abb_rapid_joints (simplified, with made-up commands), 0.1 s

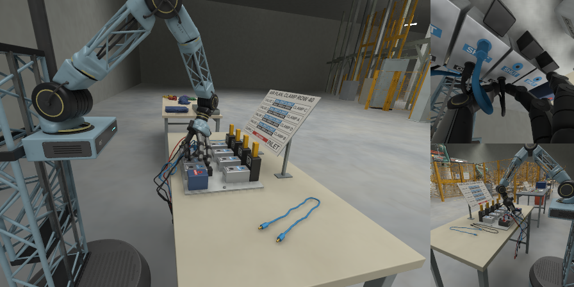R joints 15 42 36 117 -40 66 103, 523 37 947, -35 -36 -86, 61 -79 9, 5, tips 0 -15 174, 30 95 177, 0 14 177, -30 95 176. Torso joints 552. Base. Camera 417 -839 1309, 24 92 -32, 97 -23 5
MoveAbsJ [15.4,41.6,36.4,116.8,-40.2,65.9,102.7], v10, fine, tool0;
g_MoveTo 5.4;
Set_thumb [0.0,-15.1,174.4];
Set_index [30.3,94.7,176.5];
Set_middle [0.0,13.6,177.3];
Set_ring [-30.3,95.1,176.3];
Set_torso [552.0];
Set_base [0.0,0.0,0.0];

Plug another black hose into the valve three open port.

MoveAbsJ [14.5,42.5,35.5,116.8,-40.9,65.4,103.9], v40, fine, tool0;
g_MoveTo 0.0;
Set_thumb [0.0,14.4,158.7];
Set_middle [0.0,-32.8,147.5];
Set_ring [-30.3,94.8,176.4];
Set_torso [551.2];
Set_base [-0.1,0.0,0.0];
